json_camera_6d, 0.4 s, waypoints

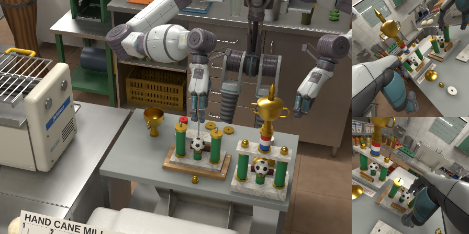R 94 -24 1890, 5 83 56, -27 55 -79, 73, tips 22 12 153, 34 106 155, 9 105 154. L 455 -15 1852, -1 81 59, 57 -48 67, 29, tips 24 -24 133, 24 -92 135, 9 -54 93. Base. Camera 1273, 0 -81 -58
{"right": {"position": [0.094, -0.024, 1.890], "rotation": [0.961, 0.110, -0.255, -0.272, 0.551, -0.789], "gripper": 0.073, "thumb": [0.022, 0.012, 0.153], "index": [0.034, 0.106, 0.155], "middle": [0.009, 0.105, 0.154]}, "left": {"position": [0.455, -0.015, 1.852], "rotation": [-0.821, -0.340, 0.459, 0.571, -0.480, 0.666], "gripper": 0.029, "thumb": [0.024, -0.024, 0.133], "index": [0.024, -0.092, 0.135], "middle": [0.009, -0.054, 0.093]}, "base": [0.000, 0.000, 0.000]}

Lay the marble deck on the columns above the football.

{"right": {"position": [0.088, -0.015, 1.971], "rotation": [0.947, 0.199, -0.254, -0.322, 0.548, -0.772], "gripper": 0.072, "thumb": [0.022, 0.012, 0.153], "index": [0.034, 0.103, 0.155], "middle": [0.009, 0.106, 0.154]}, "left": {"position": [0.456, -0.015, 1.852], "rotation": [-0.821, -0.340, 0.459, 0.571, -0.480, 0.666], "gripper": 0.030, "thumb": [0.024, -0.023, 0.134], "index": [0.024, -0.092, 0.135], "middle": [0.009, -0.055, 0.092]}, "base": [0.000, 0.000, 0.000]}
